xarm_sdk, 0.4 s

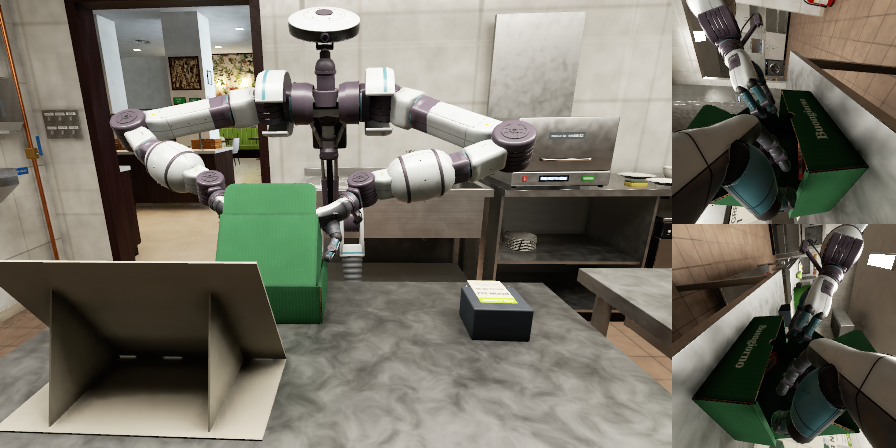R 547 -201 128, 80 0 -60, 8 99 11, 24, tips 21 35 153, 30 80 155, 5 80 155. L 548 15 122, 80 1 -59, -9 99 -10, 25, tips 22 -35 153, 30 -80 155, 6 -80 154. Base. Camera 1434 117 453, -96 -6 -27, -6 100 -1
right.set_servo_cartesian([547.3, -201.4, 128.3, 169.2, 52.6, 166.7])
right.set_gripper_position(170)
right.move_thumb(21.4, 35.5, 153.1)
right.move_index(30.4, 79.6, 154.5)
right.move_middle(5.3, 79.8, 154.6)
left.set_servo_cartesian([547.9, 14.6, 122.3, -170.1, 52.9, -166.7])
left.set_gripper_position(177)
left.move_thumb(21.6, -35.1, 152.8)
left.move_index(29.7, -80.5, 154.8)
left.move_middle(5.6, -80.2, 154.4)
base.move(0.0, 0.0, 0.0)

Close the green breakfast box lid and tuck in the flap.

right.set_servo_cartesian([522.8, -205.3, 151.9, 169.6, 52.1, 167.3])
right.set_gripper_position(284)
right.move_thumb(21.3, 26.7, 153.1)
right.move_index(29.9, 89.5, 154.6)
right.move_middle(5.3, 89.6, 154.7)
left.set_servo_cartesian([522.3, 11.0, 147.6, -170.9, 52.2, -168.3])
left.set_gripper_position(109)
left.move_thumb(21.5, -39.8, 153.2)
left.move_index(29.7, -73.7, 154.8)
left.move_middle(5.6, -75.7, 154.4)
base.move(0.0, -0.1, 0.0)
